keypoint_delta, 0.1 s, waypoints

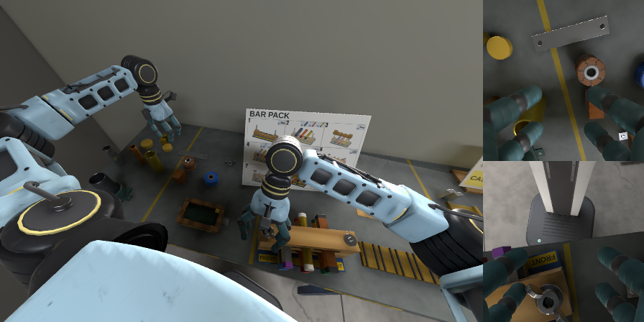R 49 429 118, -16 89 -42, -94 0 35, 59, tips 18 -38 131, 19 37 131, -19 38 131, -19 -43 131. L -277 398 473, 0 100 0, 88 0 -48, 38, tips 19 27 131, 19 -26 131, -19 -27 131, -19 27 132. Base. Head 29 50. Camera 579, 0 76 65, 100 0 0

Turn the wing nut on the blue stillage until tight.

R490501493502499498494499503t500500500i500500500m500500500r500505500 L500500500504500498496500502t500500500i500500500m500500500r500500500 B500501500
